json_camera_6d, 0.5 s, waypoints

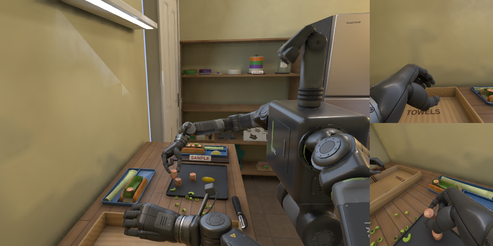R -50 204 995, 20 85 -48, -97 8 -25, 12, tips 15 27 124, 15 65 125, 7 44 67, -10 41 59, -21 41 54. L -118 255 611, -54 41 74, 81 50 31, 29, tips 15 -25 125, 21 -69 126, 4 -69 125, -12 -70 121, -27 -72 109. Base. Camera 1404, -2 -97 -26
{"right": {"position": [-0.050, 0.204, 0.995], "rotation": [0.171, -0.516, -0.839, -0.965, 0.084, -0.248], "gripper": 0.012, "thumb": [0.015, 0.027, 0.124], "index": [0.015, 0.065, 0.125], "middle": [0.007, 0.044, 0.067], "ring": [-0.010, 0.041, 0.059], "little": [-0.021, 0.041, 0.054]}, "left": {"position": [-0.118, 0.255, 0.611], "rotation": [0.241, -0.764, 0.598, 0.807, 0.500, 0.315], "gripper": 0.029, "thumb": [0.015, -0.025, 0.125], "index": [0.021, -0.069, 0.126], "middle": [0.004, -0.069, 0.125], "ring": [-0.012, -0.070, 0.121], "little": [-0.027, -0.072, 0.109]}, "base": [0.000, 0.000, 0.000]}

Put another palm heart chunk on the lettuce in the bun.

{"right": {"position": [-0.174, 0.203, 0.959], "rotation": [-0.043, -0.503, -0.863, -0.999, 0.013, 0.042], "gripper": 0.000, "thumb": [0.016, 0.033, 0.123], "index": [0.016, 0.059, 0.124], "middle": [0.007, 0.044, 0.066], "ring": [-0.010, 0.041, 0.059], "little": [-0.021, 0.041, 0.053]}, "left": {"position": [-0.118, 0.255, 0.611], "rotation": [0.241, -0.764, 0.598, 0.807, 0.500, 0.314], "gripper": 0.029, "thumb": [0.015, -0.025, 0.125], "index": [0.021, -0.069, 0.125], "middle": [0.004, -0.068, 0.125], "ring": [-0.012, -0.069, 0.121], "little": [-0.027, -0.072, 0.109]}, "base": [0.000, 0.000, 0.000]}
